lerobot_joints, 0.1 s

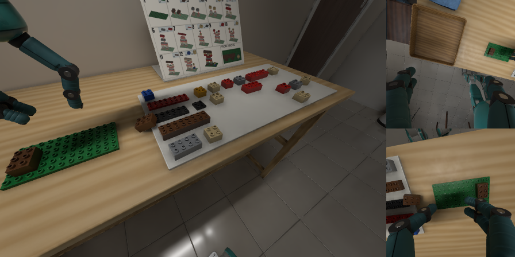R joints 104 31 -86 91 93 -78 8, 448 23 877, -1 0 -100, 29 96 -1, 52, tips 0 -35 145, 12 34 147, -12 34 147. L joints 107 94 -68 96 -71 106 -60, 441 400 1124, 0 0 -100, 0 -100 0, 126, tips 0 75 145, 12 -74 147, -12 -74 147. Torso joints 454. Base. Head -39 46. Camera 169 -51 999, 54 -44 -72, -63 -78 0
{"right_j1.pos": 104.5, "right_j2.pos": 31.1, "right_j3.pos": -86.2, "right_j4.pos": 90.7, "right_j5.pos": 93.1, "right_j6.pos": -77.7, "right_j7.pos": 7.5, "right_grip.pos": 41, "right_thumb_x.pos": 0.0, "right_thumb_y.pos": -35.2, "right_thumb_z.pos": 145.4, "right_index_x.pos": 11.5, "right_index_y.pos": 34.1, "right_index_z.pos": 146.6, "right_middle_x.pos": -11.5, "right_middle_y.pos": 33.6, "right_middle_z.pos": 146.7, "left_j1.pos": 106.6, "left_j2.pos": 93.6, "left_j3.pos": -68.1, "left_j4.pos": 95.5, "left_j5.pos": -71.4, "left_j6.pos": 105.8, "left_j7.pos": -60.3, "left_grip.pos": 100, "left_thumb_x.pos": 0.0, "left_thumb_y.pos": 75.1, "left_thumb_z.pos": 145.4, "left_index_x.pos": 11.5, "left_index_y.pos": -74.0, "left_index_z.pos": 146.6, "left_middle_x.pos": -11.5, "left_middle_y.pos": -74.0, "left_middle_z.pos": 146.6, "t1.pos": 454.3, "forward.pos": 0.0, "left.pos": 0.0, "turn_left.pos": 0.0, "pan.pos": -38.9, "tilt.pos": 45.7}

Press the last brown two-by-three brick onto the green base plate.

{"right_j1.pos": 103.4, "right_j2.pos": 32.0, "right_j3.pos": -85.8, "right_j4.pos": 89.8, "right_j5.pos": 94.9, "right_j6.pos": -79.5, "right_j7.pos": -2.5, "right_grip.pos": 41, "right_thumb_x.pos": 0.0, "right_thumb_y.pos": -35.3, "right_thumb_z.pos": 145.4, "right_index_x.pos": 11.5, "right_index_y.pos": 34.2, "right_index_z.pos": 146.5, "right_middle_x.pos": -11.5, "right_middle_y.pos": 33.7, "right_middle_z.pos": 146.7, "left_j1.pos": 106.6, "left_j2.pos": 93.6, "left_j3.pos": -68.1, "left_j4.pos": 95.5, "left_j5.pos": -71.4, "left_j6.pos": 105.8, "left_j7.pos": -60.3, "left_grip.pos": 100, "left_thumb_x.pos": 0.0, "left_thumb_y.pos": 75.1, "left_thumb_z.pos": 145.4, "left_index_x.pos": 11.5, "left_index_y.pos": -74.0, "left_index_z.pos": 146.6, "left_middle_x.pos": -11.5, "left_middle_y.pos": -74.0, "left_middle_z.pos": 146.6, "t1.pos": 454.3, "forward.pos": 0.0, "left.pos": 0.0, "turn_left.pos": 0.0, "pan.pos": -38.8, "tilt.pos": 45.7}
